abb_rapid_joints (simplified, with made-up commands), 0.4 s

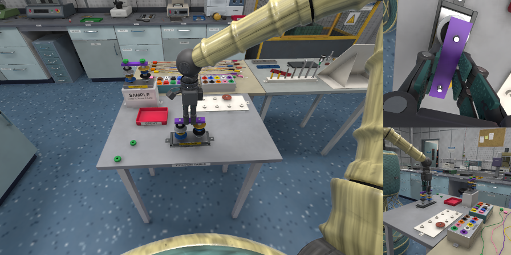R joints 139 33 36 115 -58 -57 -23, 663 -170 136, 1 0 -100, 97 -24 1, 28. Torso joints 522. Camera 130 -24 595, 70 -20 -68, -28 -96 0
MoveAbsJ [139.0,32.8,35.8,115.3,-58.3,-57.1,-22.9], v10, fine, tool0;
g_MoveTo 27.8;
Set_torso [521.5];

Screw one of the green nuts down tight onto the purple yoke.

MoveAbsJ [139.3,32.0,38.8,113.9,-56.4,-60.0,-26.5], v100, fine, tool0;
g_MoveTo 42.7;
Set_torso [522.5];
